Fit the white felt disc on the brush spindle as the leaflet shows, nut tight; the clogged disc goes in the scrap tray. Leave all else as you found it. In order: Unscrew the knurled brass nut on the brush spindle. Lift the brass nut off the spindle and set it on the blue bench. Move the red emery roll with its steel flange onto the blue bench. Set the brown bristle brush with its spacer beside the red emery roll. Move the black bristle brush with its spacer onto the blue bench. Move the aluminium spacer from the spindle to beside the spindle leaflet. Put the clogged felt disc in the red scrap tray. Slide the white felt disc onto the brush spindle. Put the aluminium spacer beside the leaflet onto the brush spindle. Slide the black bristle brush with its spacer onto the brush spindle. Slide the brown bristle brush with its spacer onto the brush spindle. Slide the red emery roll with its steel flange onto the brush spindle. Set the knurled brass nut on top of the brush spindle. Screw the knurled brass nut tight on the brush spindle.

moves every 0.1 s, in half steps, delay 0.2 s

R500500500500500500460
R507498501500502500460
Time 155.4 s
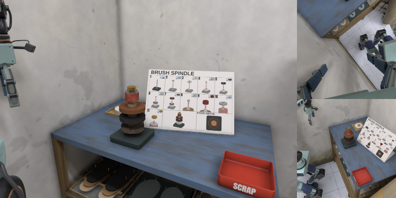C518 R387553406500600500564500423138e429478328

R519496503500504500460
R542492507500508500460
R565486510500514500460
R585482514500518500460
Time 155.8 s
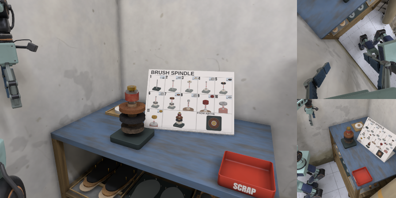C518 R390553406500600500563500422115e429477328

R594480517500520500462
R599478516500522500500
R602478516498522499500
R601480517498522499500
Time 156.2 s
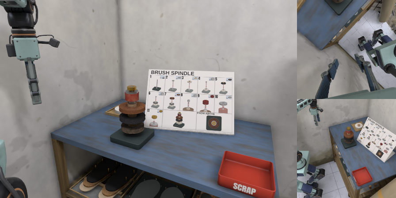C518 R408549409499600500551500414057e432477325

R598480518500522497500
R601478517501522498500
R600478515501522498500
R599480516500522500500
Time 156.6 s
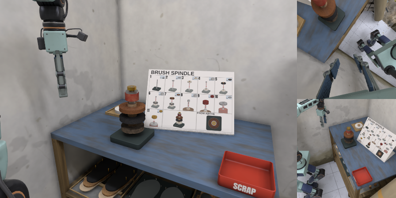C518 R430544413500600500536500407056e435476325

R601478517498522499500
R601480517500522497500
R599480516501522498500
R599480516501522498500
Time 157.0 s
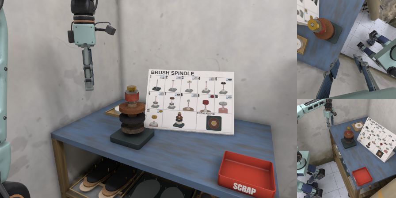C518 R452539417499600499520500402056e439478329

R601480517498522499500
R594480517498520499500
R588482514501520498500
R567486510501516498500
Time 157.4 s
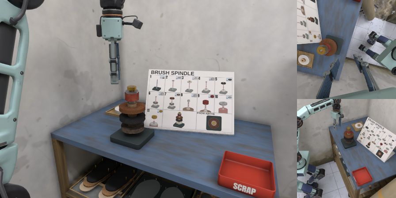C518 R474535420499600499504499400055e444480338

R546490508501510498500
R522496505
hold
hold
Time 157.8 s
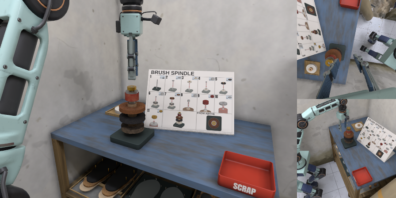C518 R487532422500600500494500400056e450484345

hold
B502502500
B506508500
B511517500
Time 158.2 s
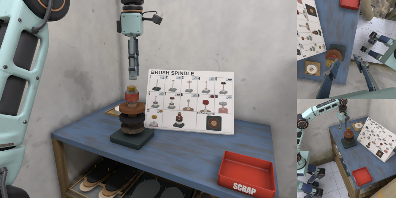C518 R487532422500600500494500400056e451485346

B515524500
B518529500
B520530500
B520530500
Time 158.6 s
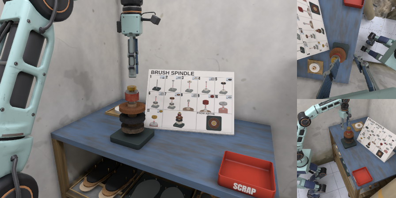C518 R486532432500600500494500400056e450484353

B518527500
B513521500
R501498498500502500500 B508513500
B503505500
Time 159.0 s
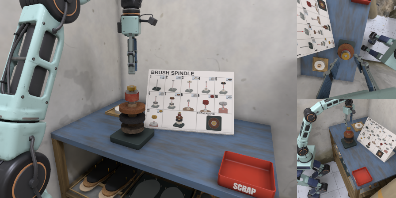C518 R484532447500600500494500400056e448485368

R501498498500500500500
hold
hold
R500502500
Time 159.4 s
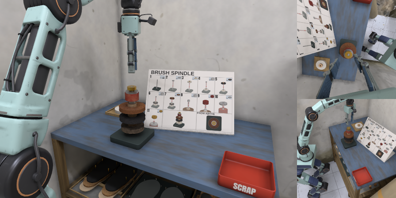C518 R484532449500600500494500400056e447485373

hold
hold
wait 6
R498512499
R498526496
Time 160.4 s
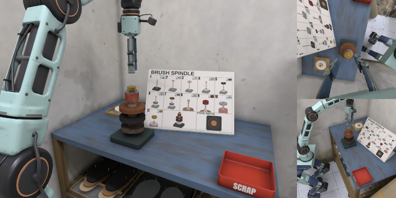C518 R484532449500600500494500400056e447485373

R497540495
R497550495
R495556496
R495554496
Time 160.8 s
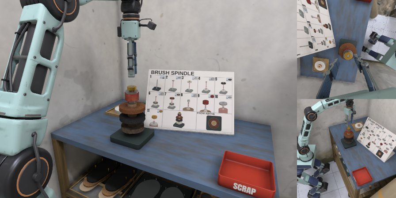C518 R484537448500600500494500400056e446484371

R497542495
R498530496
R498516499
hold
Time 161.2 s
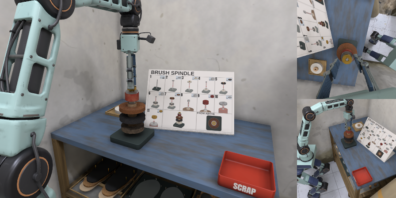C518 R483548447500600500494500400056e445482368

hold
R500498500500500500475
hold
hold
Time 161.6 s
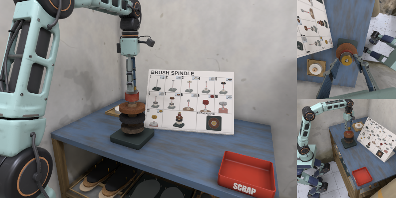C518 R483550447500600500494500400056e445482368

hold
R500500500
hold
R500500500500500500493
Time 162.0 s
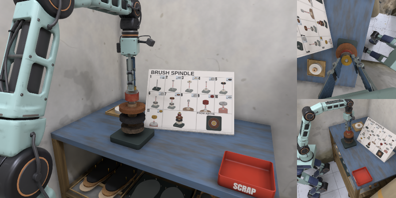C518 R483550447500600500494500400037e445482368

hold
hold
R500500500500500500504
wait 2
R500500500502478501490
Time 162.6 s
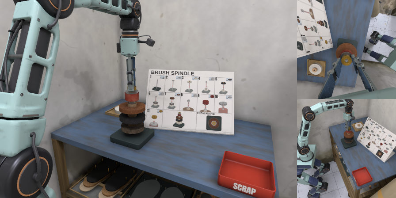C518 R483550447500600500494500400037e445482368

R500500500502454501500
R500500500500428500500
R500500500500410500500
R500500500500402500500
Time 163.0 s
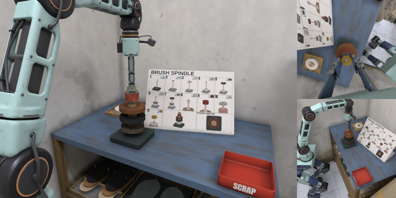C518 R483550447500600500517500401037e446482368

R500498500500400500500
R500498500500400500500
R502498501500398500500
R502498501500400500500
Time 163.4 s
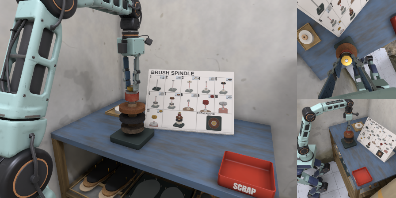C518 R483550447500600500578500438037e447482367

R502498501500402500500
R500498500500400500500
R500496500500398500500
R502496501500398500500
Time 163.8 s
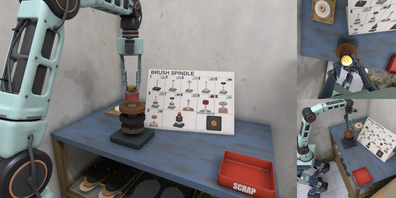C518 R483550447500600500600500508037e449482366

R502496501500398500500
R502496501500398500500
R502496501500398500500
R502496501500400500500
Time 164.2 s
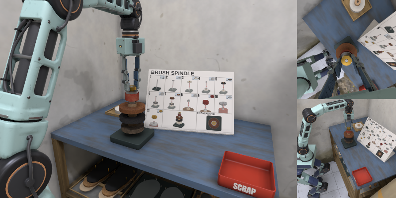C518 R482550447500600500567500575037e451482365

R502496501500400500500
R502494501500400500500
R502494501501398498500
R502494501501398498500
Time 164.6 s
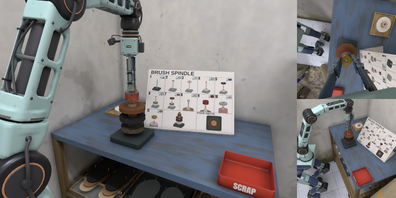C518 R482550447499600500498500600037e453482364

R502494501501402498500
R502494501500420500500
R502494501500442500500
R502494501501470498500
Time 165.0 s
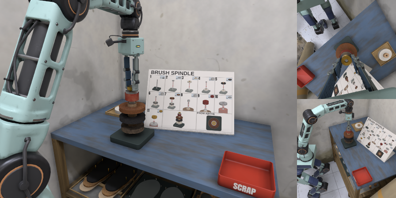C518 R482550447499600500432500573037e455483363

hold
hold
R500500500500500500500
hold
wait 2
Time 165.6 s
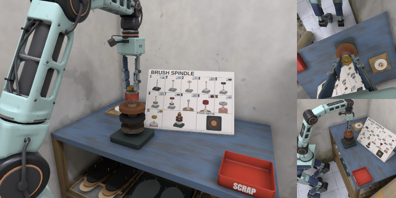C518 R482550447499600500418500558037e456483363

R500498500500522500512
R500496500501548498500
R500498500500574500500
R500500500500594500500
R502502501500600500500
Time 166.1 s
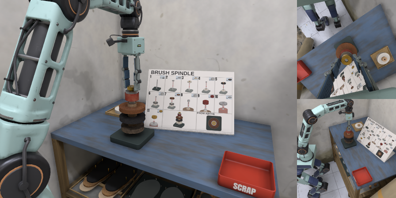C518 R483549447500600500435500576049e455482363

R500500500500604500500
R500500500500604500500
R500500500500602500500
R498500499500602500500
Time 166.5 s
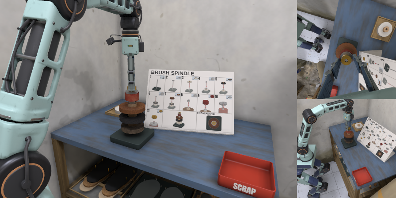C518 R483550447500600500505500600049e453482364

R500500500502604501500
R500500500502602501500
R500500500500602500500
R500500500500604500500
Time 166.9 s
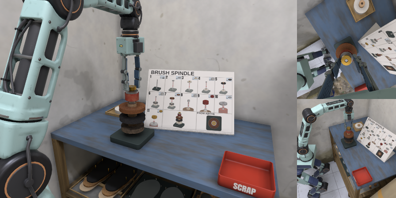C518 R483550447500600501573500568049e451482365

R500500500500604500500
R500500500500602500500
R500500500500602500500
R500500500502602501500
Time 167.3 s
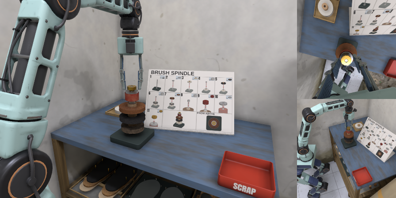C518 R483550447500600500600500497049e450482365

R500500500502602501500
R500500500500604500500
R500500500500604500500
R500500500500604500500
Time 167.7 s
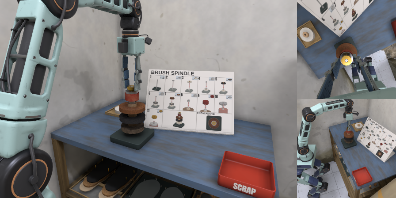C518 R483550447500600500569500428049e448482366

R498500499502604501500
R500500500502602501500
R500500500500602500500
R500500500500602500500
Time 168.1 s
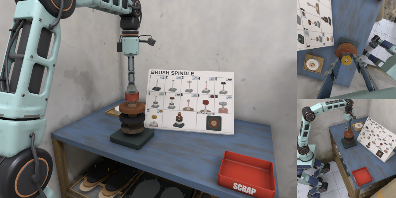C518 R483550447500600500498500400049e446482367

R500500500500602500500
R500500500500604500500
R500502500500604500500
R500500500500604500500
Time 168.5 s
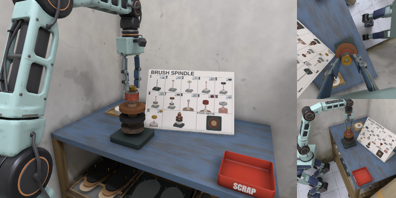C518 R483550447500600500429500430049e445482368

R500500500500600500500
R500500500500580500500
R500500500500554500482
R500500500500510500500
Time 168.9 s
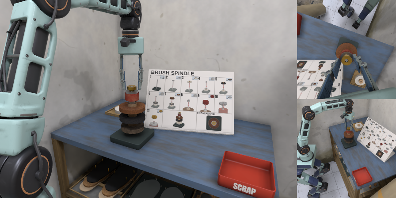C518 R483550447500600500400500497049e443482369

R499500502500466500500
R500500500500430500500
R500500500500406500500
R500500500500398500500
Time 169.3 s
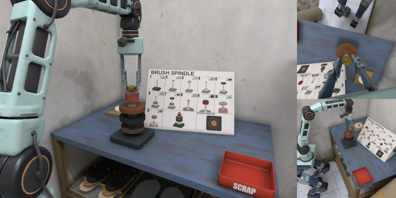C518 R483550447500600500400500494037e443482369

R500500500500398500493
R500500500500396500500
R500500500500396500500
R500498500500396500500
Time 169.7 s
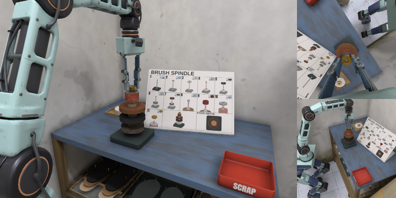C518 R483550447500600500432500427037e444482368

R500498500500396500500
R500498500500394500500
R500498500500398500500
R500498500500396500500
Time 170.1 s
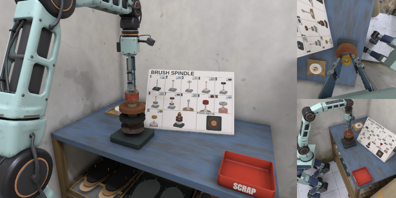C518 R483550447500600500503500400037e446482367

R500498500500398500500
R500498500500396500500
R500498500500396500500
R500498500498396499500
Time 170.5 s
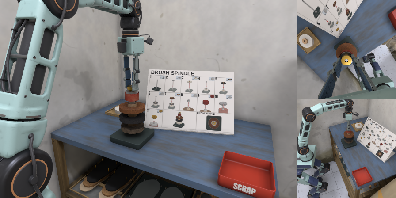C518 R483550447500600500572501431037e448482366

R500498500498396499500
R500498500500398500500
R500496500501396498500
R500496500501398498500
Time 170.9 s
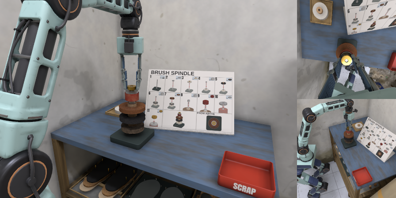C518 R483549447499600500600501502037e450482365

R500496500500398500500
R500496500500396500500e501500498
R500496500500396500500
R500496500501396498500
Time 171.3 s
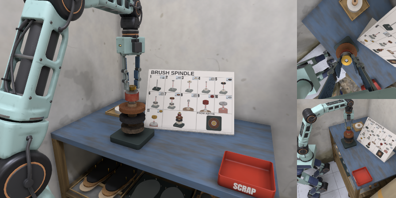C518 R483549447499600500571500571037e452482365

R500496500501396498500
R500496500500396500500
R500496500500398500500
R500496500500398500500
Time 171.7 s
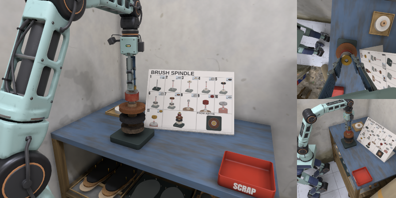C518 R483549447500600500500500600037e453482364

R500496500500400500500
R500496500500416500500
R500496500501440498500
R500496500501468498500
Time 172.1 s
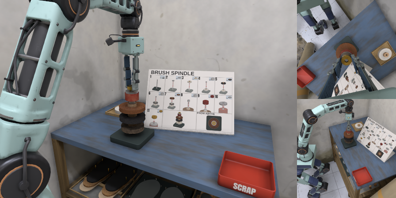C518 R483549447499600500432500574037e455483363

hold
hold
R500500500500500500500
hold
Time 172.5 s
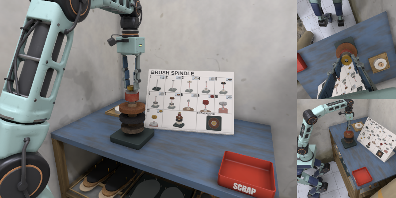C518 R482549447500600500419500558037e456483363

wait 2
R500498500500522500512
R500498500500546500500
R500498500500574500500
R500500500500594500500
R500500500500602500500
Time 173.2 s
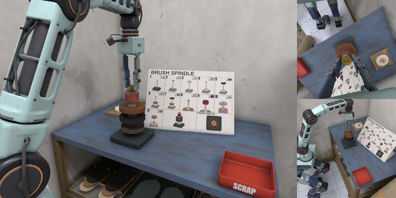C518 R482549447500600501429500571046e455482363

R500500500500602500500
R500500500500604500500
R500500500502604501500
R500500500502604501500
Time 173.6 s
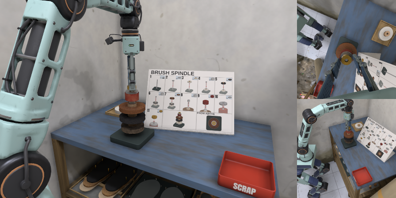C518 R483549447500600500494500600049e453482364

R500500500499602502500
R500500500499602502500
R500502500500604500500
R500500500500604500500
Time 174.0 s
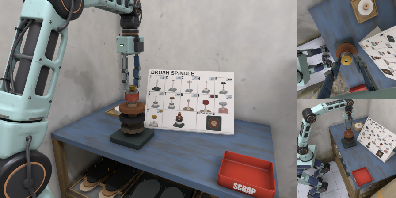C518 R482549447500600500566500575049e452482365

R500500500500602500500
R500500500500604500500
R500500500500604500500
R500500500500604500500
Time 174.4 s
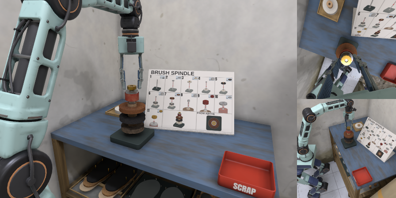C518 R483549447500600500600500507049e450482366

R500500500500604500500
R500500500500604500500
R500500500500604500500
R500500500502602501500
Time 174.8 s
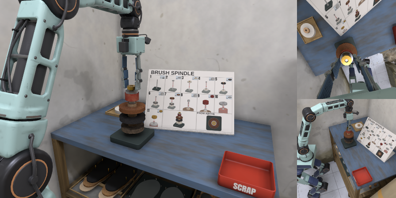C518 R483549447500600500576500435049e448482366

R500500500501604498500
R500500500500604500500
R500500500500604500500
R500500500500604500500
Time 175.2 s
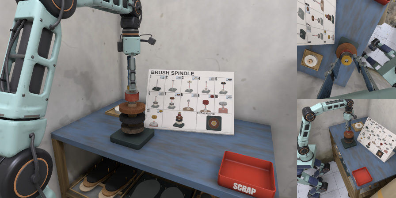C518 R483549447500600500509500400049e446482367

R498500499500604500500
R500500500500602500500
R500500500500604500500
R500502500500604500500
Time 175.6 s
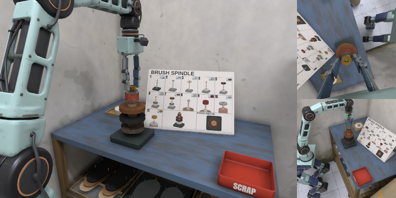C518 R482549447500600500437500423049e445482368

R500502500500600500500
R500500500501582498500
R500500500501556498482
R500500500500510500500
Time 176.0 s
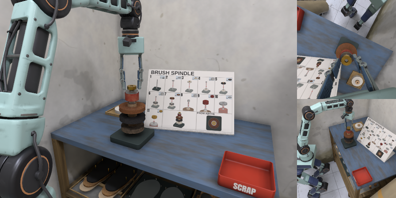C518 R483549447500600500401500489049e443482369

R500500500499466502500
R500500500500428500500
R500500500500406500500
R500500500500396500492
